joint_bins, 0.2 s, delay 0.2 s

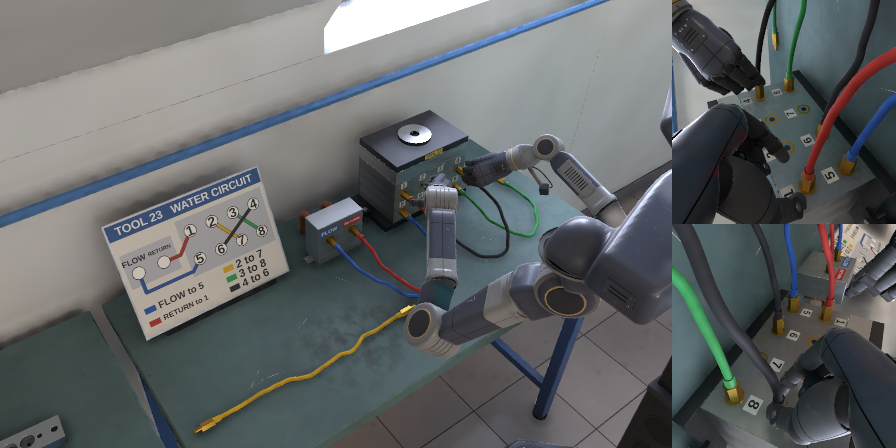R joints 17 31 -18 79 46 -63 -115, 652 -153 115, 81 -7 -58, 0 99 -12, 0, tips 15 36 124, 16 57 125, 6 44 72, -10 40 64, -21 39 58. L joints 32 46 -66 88 42 -47 -72, 623 46 148, 81 8 -58, -1 99 12, 19, tips 15 -23 124, 15 -71 125, 6 -43 74, -10 -41 66, -21 -39 60. Torso joints 656. Base. Camera -316 967 1220, 61 -43 -67, -57 -82 0

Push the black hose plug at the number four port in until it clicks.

127 135 129 118 131 130 126 0 128 128 128 128 128 128 128 128 127 128 128 127 128 128 128 127 129 128 126 129 129 128 52 128 128 128 128 128 128 128 128 128 128 128 128 128 128 128 128 128 128 128
